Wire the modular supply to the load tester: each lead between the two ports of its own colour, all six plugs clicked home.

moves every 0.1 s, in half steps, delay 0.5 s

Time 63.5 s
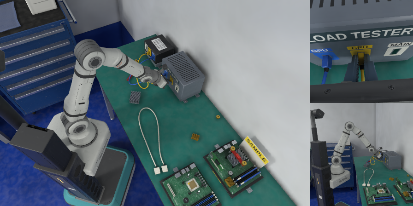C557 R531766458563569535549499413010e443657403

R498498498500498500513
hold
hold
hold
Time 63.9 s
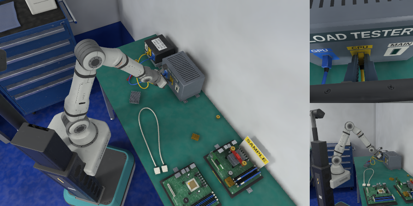C557 R531766458563569535549499413010e442657403

hold
hold
R492494497
R479482490502500498500
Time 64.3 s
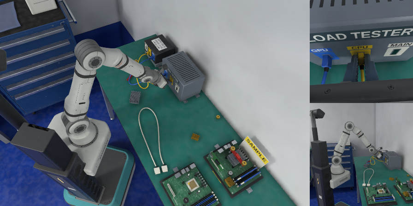C557 R531766458563569535549499413016e442657402

R469458473504502496500
R462430452507506491500
R466424427509514491500
R473436404513526490500
R485454387513534492529
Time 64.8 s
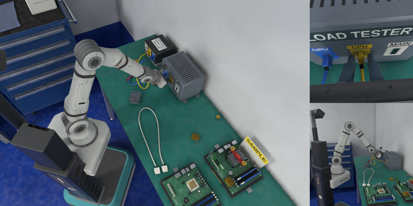C557 R530765457563569535549499413023e441656402

R490470376513540494500
R494480372512544497500
R494490370510548497500
R497498367508552499500
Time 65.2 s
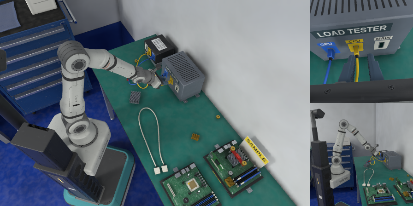C557 R524755450567565536547500412023e427651392

R505504365506556499500
R507508364504558504500
R499516365503558506500
R487520367503558508500
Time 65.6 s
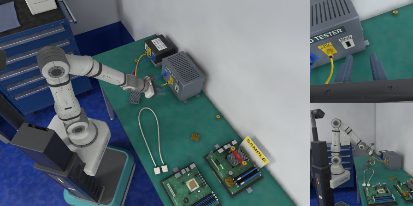C557 R520746423578558521520509402036e413648382

R477526370503560512500
R473528370504560514500
R478534372504560516500
R482540373504560518500
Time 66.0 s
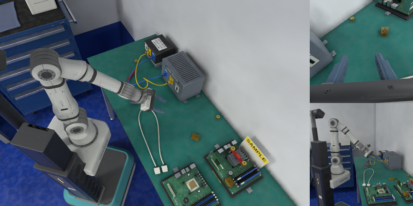C557 R521746395581558494482515403052e409648380

R484546377506558519500
R485550387508554519500
R485556399508548519500
R487558423506536517500
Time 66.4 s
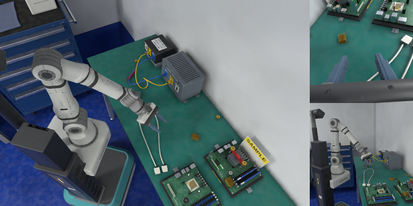C557 R517750368568564464444515419052e411648380

R492556451504520516500
R495540476501510512500
R499520492
R500504498
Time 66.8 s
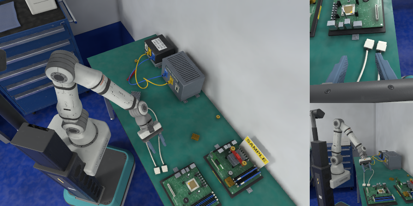C557 R513759343541574446415509449052e425649378

hold
hold
R498516486500508500482
R495530474500514500500
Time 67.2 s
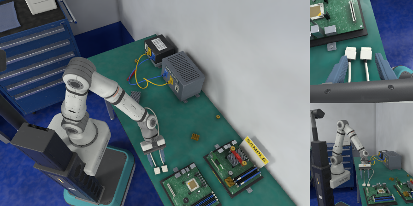C557 R511770332522579443407500464052e439653374

R495536476500518500500
R494530487500516500500
R497520492
hold
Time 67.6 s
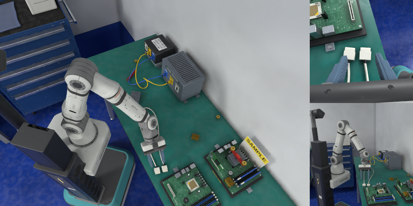C557 R511771331521579442406500465052e440653374

hold
hold
hold
hold
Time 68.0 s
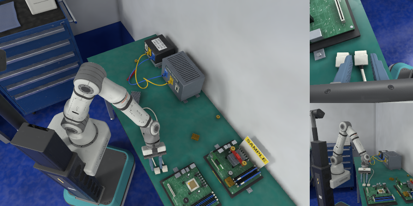C557 R510778327514579440403500477034e447656372

R500502502
R500506502
R500510500
R500512500
R500512500
R500512500
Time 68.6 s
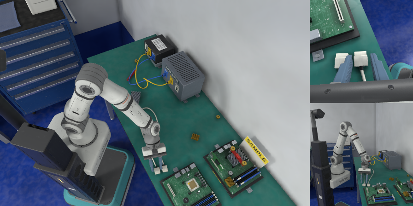C557 R510778327514579440403500477034e448657372

R500510500
R500506500
hold
R500504500
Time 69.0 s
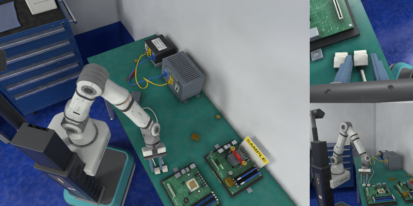C557 R510780327514579440403500477034e450658371

R500504500500500500466
hold
hold
hold
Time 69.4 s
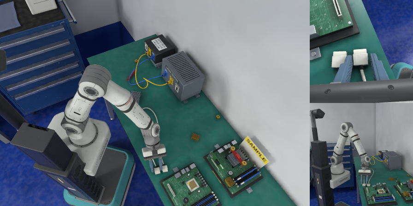C557 R510782327514579440403500477034e452659371

hold
hold
R498474500500500500500
R500442504499500494500
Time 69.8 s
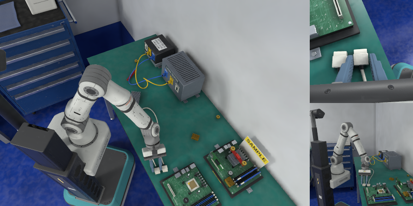C557 R511782327515579440403500477030e452659371

R508408513502494478500
R513394525508488461500
R519390544515478456500
R521396564521468457500
R526408586524458459500
